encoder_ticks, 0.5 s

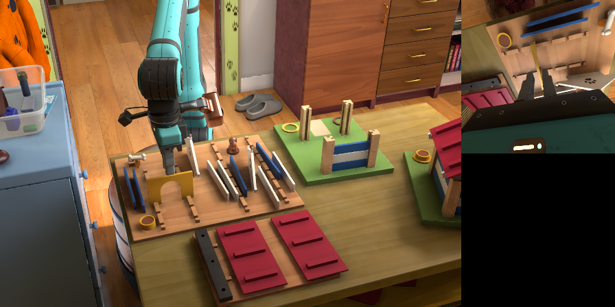R joints 29 -2 105 0 77 -108, 559 -277 114, -1 0 -100, -98 18 1, 17. Camera 1525 -630 839, -73 39 -56, 47 88 -1
2379,2024,3240,2047,2929,814,17

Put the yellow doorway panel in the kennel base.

2379,2027,3264,2047,2902,814,17
